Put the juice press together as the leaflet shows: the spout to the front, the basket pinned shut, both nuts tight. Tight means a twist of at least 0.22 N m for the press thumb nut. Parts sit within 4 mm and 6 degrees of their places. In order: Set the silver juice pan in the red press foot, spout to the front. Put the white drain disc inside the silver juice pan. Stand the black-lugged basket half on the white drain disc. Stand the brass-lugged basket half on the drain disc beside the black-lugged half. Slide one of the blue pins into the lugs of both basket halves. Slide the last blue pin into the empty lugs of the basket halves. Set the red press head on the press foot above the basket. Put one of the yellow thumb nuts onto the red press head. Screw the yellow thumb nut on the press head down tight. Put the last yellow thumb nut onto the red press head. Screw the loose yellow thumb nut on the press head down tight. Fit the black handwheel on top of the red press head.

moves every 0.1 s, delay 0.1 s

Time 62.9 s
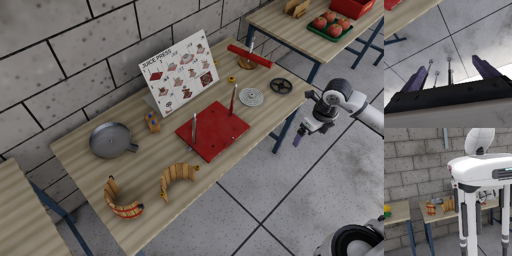C554 R606695380499600501586500551110e672662323

hold
B503500499
B511501498
B522502496
B534503493
B545503491
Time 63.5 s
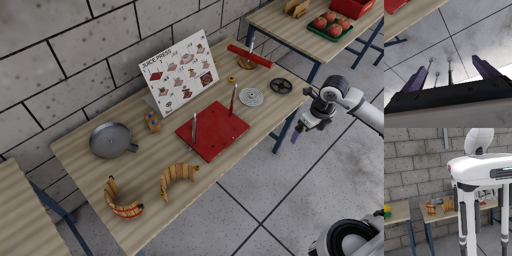C554 R604695385499600501587500550110e670662326

B554504489
B561505488
B566505486
B569505485
B570505485
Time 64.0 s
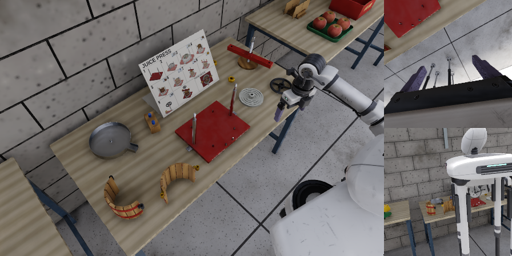C554 R594695411499600501589500546110e658662347

B569505486
B566505487
B562505487
B555504488
B547504490
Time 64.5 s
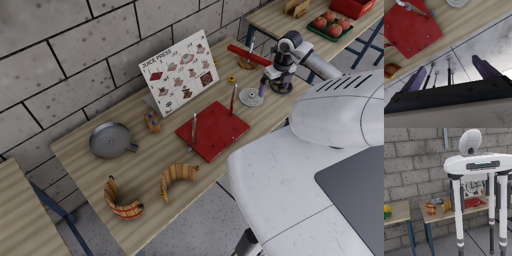C554 R584696440499600501591500542110e645662374

B537503493
B527502495
B515501497
hold
hold
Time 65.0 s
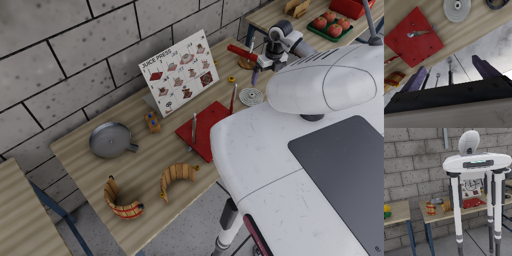C554 R580696454499600500592500540110e638662389

hold
hold
hold
hold
hold
R493502499500500500460e498490499
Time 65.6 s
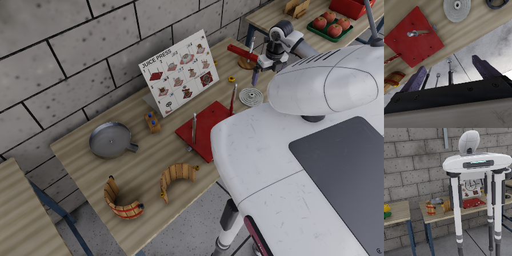C554 R580695453499600501592500540110e638662388

R484505498500500500460e495482500
R470509495500501500460e492484508
R458513494
R445516492500501500460
R438519491500501500460
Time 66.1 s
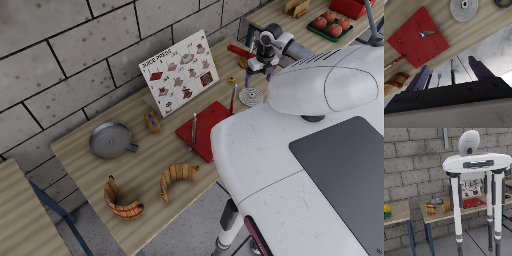C554 R569699452499600500592500539086e635656392

R434520490500501500468
R433520490
R433520490e462504545
R433520490501501500500
R434520490
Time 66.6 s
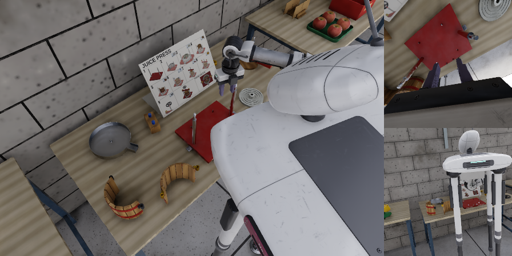C554 R536709446500600500593500538040e620656413

R434519489
R434520490500501501500
R433520490
R434520490500501501500
R434519490
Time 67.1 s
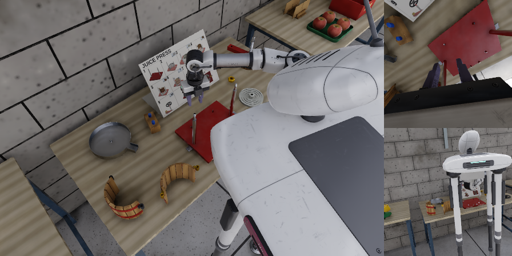C554 R502719441500600500593500536040e592657432

R434520490501501500500
R433520491
R433520491500501501500
R434520491500501501500
R434520490
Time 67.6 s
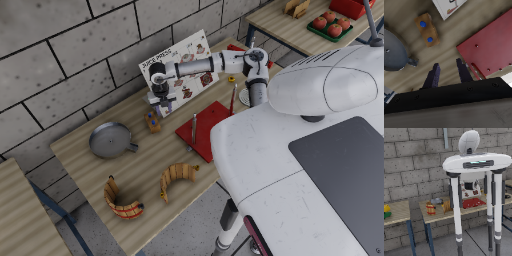C554 R468730435500600500594500535040e557662441

R433520490501501501500
R434520491
R434519491500501501500
R434520491500501500500
R435520491
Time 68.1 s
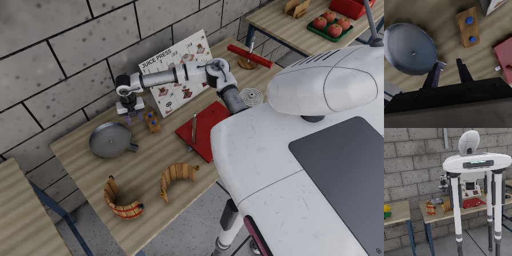C554 R434740429500600500594500533040e523671435

R441521492501501501500
R451521494
R465520497
R478519499
R490515501
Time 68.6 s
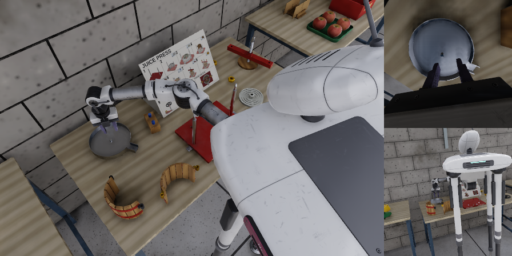C554 R407751425501600500595499532040e496681418

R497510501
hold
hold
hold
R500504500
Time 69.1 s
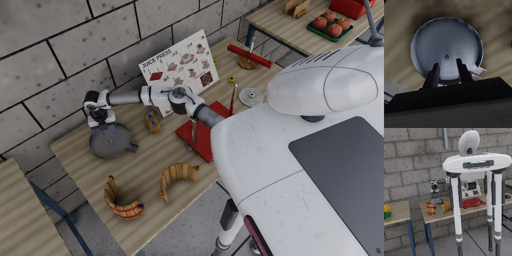C554 R404755425500600500595500532040e493684415

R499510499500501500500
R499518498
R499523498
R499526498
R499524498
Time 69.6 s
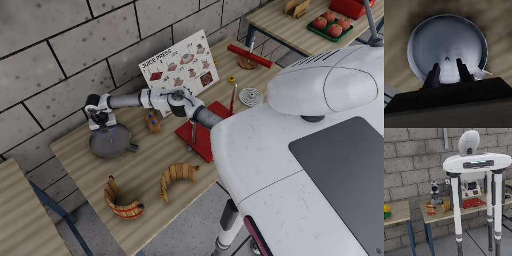C554 R404762424500600500595500531040e492687414

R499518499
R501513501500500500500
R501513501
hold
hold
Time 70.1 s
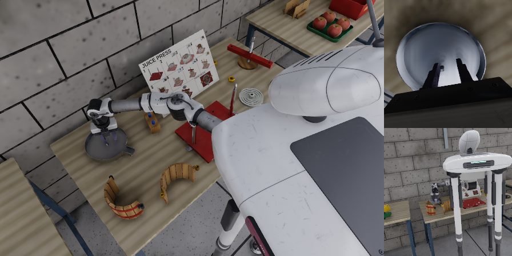C554 R403766423498600499595502531040e492690413

R501509501
R501504501
R500494500
R500485499
R496482496
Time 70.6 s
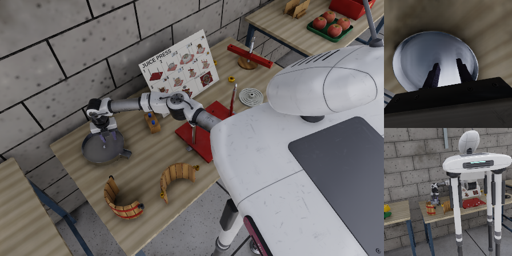C554 R403765423499600499595501531038e492690413

R495490494501500499500
R493506490
R493519490501500498500
R495524494
R498523497
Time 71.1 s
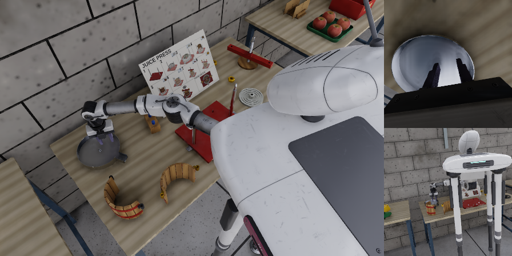C554 R400767419502600500595498531040e488689409

R500517500
R500512501
hold
R501512501
hold
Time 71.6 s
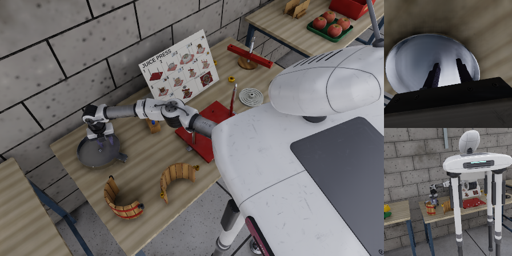C554 R400770419500600500595500531039e486693406

hold
R501508501
R501504501
R501495501
R500486501501500499500
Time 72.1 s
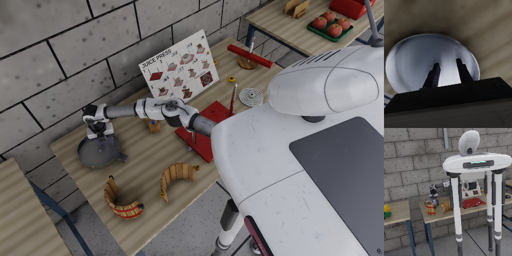C554 R400770419501600500595499531040e487692407

R500477500
R500474499
R500479500
R500486500
R500493500
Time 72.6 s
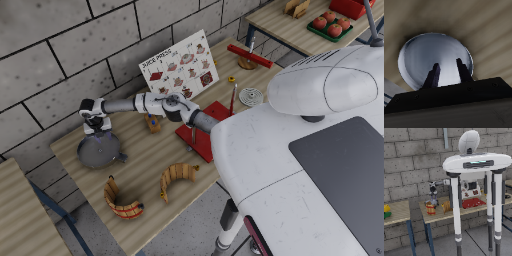C554 R400760419501600501595499531040e488687409

hold
hold
hold
B501503500
B503510500
B507520499
